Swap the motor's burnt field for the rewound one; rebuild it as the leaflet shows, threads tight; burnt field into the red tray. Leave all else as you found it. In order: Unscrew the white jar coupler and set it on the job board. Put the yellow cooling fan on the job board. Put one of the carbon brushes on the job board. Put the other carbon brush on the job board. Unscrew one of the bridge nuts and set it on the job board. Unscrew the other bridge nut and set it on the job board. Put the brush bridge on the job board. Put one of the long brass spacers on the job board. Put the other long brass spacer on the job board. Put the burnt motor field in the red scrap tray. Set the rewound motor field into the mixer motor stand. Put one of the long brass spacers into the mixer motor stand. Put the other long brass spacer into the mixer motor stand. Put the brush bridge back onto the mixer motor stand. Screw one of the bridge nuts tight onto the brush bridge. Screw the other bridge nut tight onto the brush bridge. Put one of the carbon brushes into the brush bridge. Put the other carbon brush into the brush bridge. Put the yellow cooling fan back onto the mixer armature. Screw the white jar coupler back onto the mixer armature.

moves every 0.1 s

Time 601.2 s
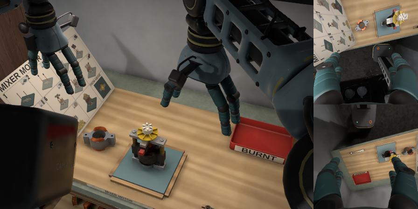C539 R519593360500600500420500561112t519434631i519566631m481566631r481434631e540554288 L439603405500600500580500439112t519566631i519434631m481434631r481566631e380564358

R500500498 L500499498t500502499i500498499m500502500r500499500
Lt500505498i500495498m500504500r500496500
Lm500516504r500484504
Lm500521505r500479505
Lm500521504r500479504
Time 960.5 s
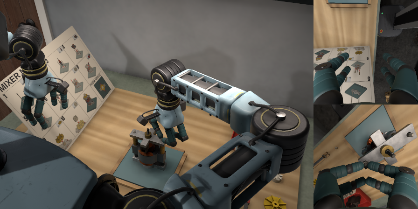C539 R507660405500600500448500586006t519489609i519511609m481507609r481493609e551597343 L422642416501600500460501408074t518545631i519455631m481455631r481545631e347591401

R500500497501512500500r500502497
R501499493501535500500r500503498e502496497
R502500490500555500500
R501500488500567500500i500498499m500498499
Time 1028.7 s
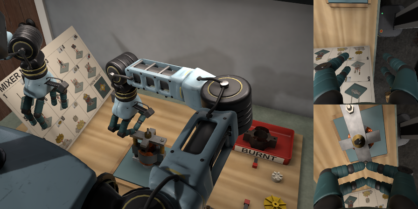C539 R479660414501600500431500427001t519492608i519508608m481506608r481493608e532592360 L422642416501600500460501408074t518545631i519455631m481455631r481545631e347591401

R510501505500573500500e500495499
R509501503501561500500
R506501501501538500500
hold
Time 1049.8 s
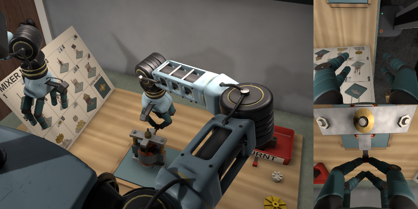C539 R501661427509598520409500541009t518488630i519513630m481505630r481494630e540593355 L422642416501600500460501408074t518545631i519455631m481455631r481545631e347591401

R498500494
R499500495
hold
hold
hold
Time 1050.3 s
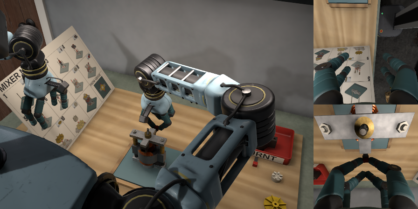C539 R500661426509598520409500541009t518488630i519513630m481505630r481494630e541593354 L422642416501600500460501408074t518545631i519455631m481455631r481545631e347591401

R498499495
R497499491
R496499488
R496499488
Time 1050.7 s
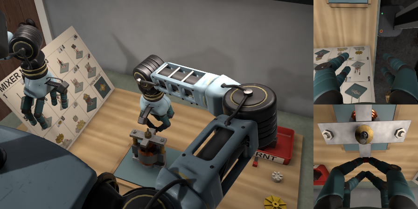C539 R500661424509598520409500541009t518488630i519513630m481505630r481494630e541592353 L422642416501600500460501408074t518545631i519455631m481455631r481545631e347591401

R496499489
R497500491
hold
R499499496499500500500
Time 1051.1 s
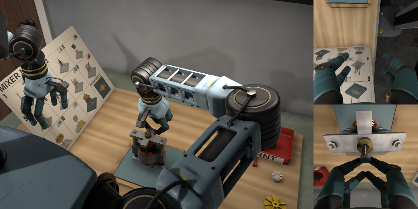C539 R498661421509598520409500541009t518488630i519513630m481505630r481494630e542592352 L422642416501600500460501408074t518545631i519455631m481455631r481545631e347591401

hold
Rt501510497i500483492m500485492r500515493
Rt501512495i500480490m500482490r500518490
Rt501514494i500477488m500479488r500521488
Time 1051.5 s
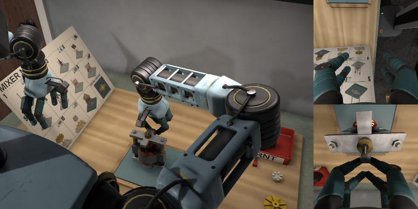C539 R498661421509598519409500541009t518488630i519513630m481505630r481494630e542592353 L422642416501600500460500408074t518545631i519455631m481455631r481545631e347591401

Rt500507498i500488495m500489495r500511495
R499499498500499500500t499500500i500501500m500501500r500499500
Rt500497500i500502500m500502500r500497500
Rt500496500i500504500m500504500r500496500
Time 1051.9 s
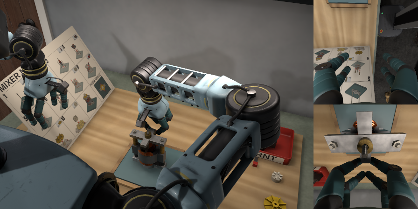C539 R498661421509598519409500540012t518486631i519514631m481506631r481492630e542592353 L422642416501600500460501408074t518545631i519455631m481455631r481545631e347591401

R500493498t500491500i500508500m500513500r500489500
R500480499t500492500m500513500r500489500e500490498
R500466499t500496500i500504500e500482496
R500457499m500506500r500495500
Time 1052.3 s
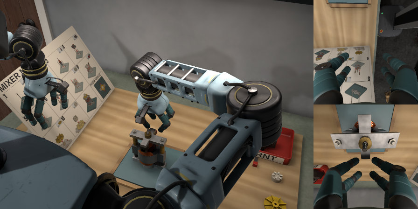C539 R498657421508598519408500540026t518478631i519521631m481517631r481483630e542589352 L422642416501600500460501408074t518545631i519455631m481455631r481545631e347591401

R507457497499492499500
R520464494497478496500
R534477491495462494500
R544490489493450492500
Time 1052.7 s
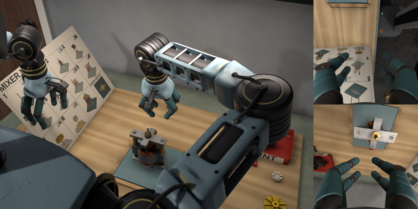C539 R502644420508598519404503526026t518479631i519521631m481521631r481480630e545584348 L422642416501600500460501408074t518545631i519455631m481455631r481545631e347591401

R550498487492443492500
R552503487492439492500
R552506487492438492500
R552510486493438492500
